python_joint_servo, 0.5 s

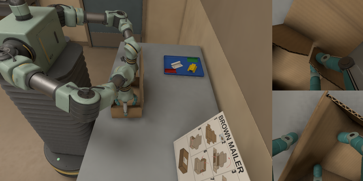R joints 85 27 -105 103 -125 88 135, 466 -99 53, 0 0 -100, -12 99 0, 81, tips 0 -48 146, 42 24 147, -42 25 147. L joints 78 30 -95 101 -128 99 114, 459 118 52, -9 -2 -100, 29 96 -4, 70, tips 0 5 145, 99 -59 124, -3 -8 146. Torso joints 384. Base. Camera 582 -693 802, -7 70 -72, 99 10 0
right.servo_j([1.485, 0.466, -1.833, 1.799, -2.173, 1.539, 2.363])
right.gripper.move(0.081)
right.move_thumb(0.000, -0.048, 0.146)
right.move_index(0.042, 0.024, 0.147)
right.move_middle(-0.042, 0.025, 0.147)
left.servo_j([1.362, 0.525, -1.653, 1.764, -2.230, 1.724, 1.994])
left.gripper.move(0.070)
left.move_thumb(0.000, 0.005, 0.145)
left.move_index(0.099, -0.059, 0.124)
left.move_middle(-0.003, -0.008, 0.146)
torso.move(0.384)
base.move(0.000, 0.000, 0.000)

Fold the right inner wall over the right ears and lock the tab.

right.servo_j([1.457, 0.470, -1.842, 1.785, -2.193, 1.517, 2.361])
right.gripper.move(0.070)
right.move_thumb(0.000, -0.044, 0.146)
right.move_index(0.038, 0.021, 0.147)
right.move_middle(-0.037, 0.021, 0.147)
left.servo_j([1.358, 0.523, -1.657, 1.769, -2.247, 1.718, 2.008])
left.gripper.move(0.068)
left.move_thumb(0.000, -0.009, 0.136)
left.move_index(0.095, -0.058, 0.128)
left.move_middle(0.004, 0.003, 0.140)
